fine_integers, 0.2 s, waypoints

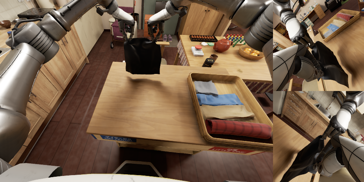R 764 -50 268, 8 0 -100, 7 100 0, 0, tips 17 39 134, 19 51 134, 7 49 68, -11 47 60. L 764 99 268, 9 0 -100, -7 100 0, 0, tips 18 -45 135, 18 -61 135, 7 -49 68, -11 -47 61. Base. Camera 134 5 572, 63 4 -78, 7 -100 0
76409,-4999,26790,1064,30585,2,0,1659,3857,13401,1878,5117,13435,709,4866,6752,-1081,4680,6028,76376,9862,26774,-1117,30532,-4,0,1764,-4538,13460,1786,-6062,13507,689,-4861,6752,-1093,-4668,6054,0,0,0

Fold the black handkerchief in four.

76412,-5001,26791,1061,30585,-4,0,2159,7656,11544,2679,1637,11175,709,4817,6791,-1079,4608,6062,76378,9855,26776,-1116,30551,-4,0,2256,-8348,11376,2464,-2598,11519,685,-4856,6784,-1092,-4677,6057,0,13,1
